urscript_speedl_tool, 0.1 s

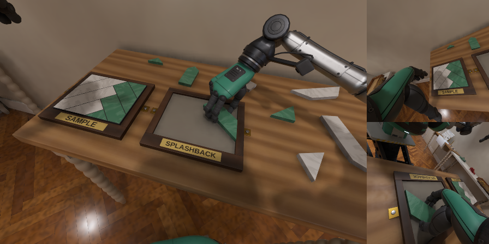R 123 323 305, -1 100 -2, -87 -2 -49, 43, tips 15 18 124, 24 76 125, 6 76 125, -10 43 56, -22 42 51. L -265 88 230, 0 100 0, 15 0 -99, 96, tips 15 12 123, 21 -106 124, 4 -106 125, -13 -107 122, -28 -104 102. Base. Head -9 37. Camera 347, 3 77 64, 100 -3 0

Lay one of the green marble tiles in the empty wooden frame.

speedl(in_tool([-0.005, -0.001, 0.007, 0.00, 0.00, 0.00]), a=5) # right
rq_move(179) # right
set_thumb([-0.003, -0.068, 0.019]) # right
set_index([0.003, 0.041, 0.007]) # right
set_middle([0.003, 0.038, 0.011]) # right
set_ring([0.000, 0.000, 0.000]) # right
set_little([0.000, 0.000, 0.000]) # right
speedl(in_tool([0.000, 0.000, 0.000, 0.00, 0.00, 0.00]), a=5) # left
rq_move(0) # left
set_thumb([0.000, 0.000, 0.000]) # left
set_index([0.000, 0.000, 0.000]) # left
set_middle([0.000, 0.000, 0.000]) # left
set_ring([0.000, 0.000, 0.000]) # left
set_little([0.000, 0.000, 0.000]) # left
set_base([0.000, 0.000, 0.00])
set_head([0.00, 0.00])
